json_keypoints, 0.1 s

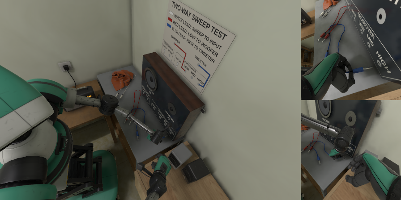R 504 -109 159, -13 36 -92, 82 57 11, 19, tips 15 30 124, 21 64 125, 4 64 125, -12 65 122, -28 67 109. L 581 45 36, 39 -20 -90, 35 -87 35, 0, tips 16 -36 107, 19 -53 108, 7 -45 64, -11 -43 57, -22 -42 51. Base. Camera 368 -275 948, 21 58 -79, 97 -23 8
{"right": {"points": [518.8, -152.2, 270.2, 487.6, -119.7, 157.3, 519.5, -97.5, 161.6], "thumb": [15.2, 29.9, 124.3], "index": [21.0, 64.3, 125.5], "middle": [4.0, 63.7, 125.5], "ring": [-12.5, 64.8, 121.8], "little": [-27.6, 66.7, 109.2]}, "left": {"points": [534.0, 69.7, 143.5, 584.1, 36.7, 39.1, 577.1, 54.1, 32.2], "thumb": [16.2, -36.0, 106.9], "index": [18.9, -52.6, 108.4], "middle": [6.7, -44.8, 63.6], "ring": [-10.6, -43.0, 56.5], "little": [-22.0, -41.7, 50.9]}, "base": [0.0, 0.0, 0.000]}

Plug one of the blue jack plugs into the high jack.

{"right": {"points": [518.7, -152.0, 270.3, 487.5, -119.6, 157.3, 519.5, -97.4, 161.7], "thumb": [15.1, 29.1, 124.0], "index": [21.0, 64.1, 125.1], "middle": [4.0, 63.1, 125.0], "ring": [-12.5, 65.5, 121.7], "little": [-27.5, 66.6, 109.2]}, "left": {"points": [537.5, 67.5, 146.5, 590.6, 38.3, 42.5, 583.0, 55.5, 35.6], "thumb": [17.6, -42.0, 103.9], "index": [19.7, -47.4, 105.3], "middle": [6.6, -44.7, 63.1], "ring": [-10.7, -43.1, 56.6], "little": [-21.6, -41.7, 50.8]}}
